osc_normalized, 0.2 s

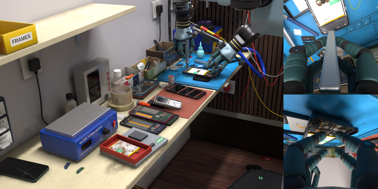R 377 -26 44, 54 47 -70, -65 76 0, 14, tips 19 -15 131, 19 15 131, -19 15 131, -19 -14 131. L 522 -17 82, -1 -3 -100, 18 98 -3, 7, tips 19 13 131, 19 -10 131, -19 -5 130, -19 6 130. Base. Camera -528 1255 645, 66 -62 -42, -70 -71 -5

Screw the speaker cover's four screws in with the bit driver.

[0.000, 0.000, 0.000, 0.000, 0.000, 0.000, 0.69, 0.000, 0.000, 0.000, 0.000, 0.000, 0.000, 0.000, 0.000, 0.000, 0.000, 0.000, 0.000, -0.006, 0.006, -0.030, 0.003, -0.010, 0.019, 1.00, 0.000, 0.000, 0.000, 0.000, 0.000, 0.000, 0.000, 0.000, 0.000, 0.000, 0.000, 0.000, 0.000, 0.000, 0.000]
